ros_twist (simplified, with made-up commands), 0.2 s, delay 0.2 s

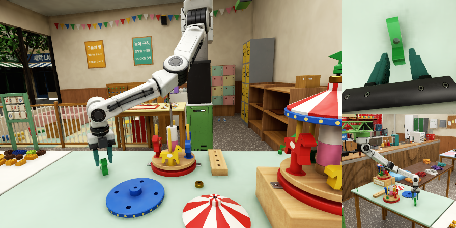R 688 -399 64, -10 -7 -99, -61 80 0, 40. Base. Camera 1336 -18 382, -97 -14 -20, -13 99 -5

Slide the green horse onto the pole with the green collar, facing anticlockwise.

twist: {linear: {x: 0.000, y: 0.000, z: 0.000}, angular: {x: 0.00, y: 0.00, z: 0.00}}
gripper: {position: 0.000}
cmd_vel: {linear: {x: 0.000, y: 0.000}, angular: {z: 0.00}}
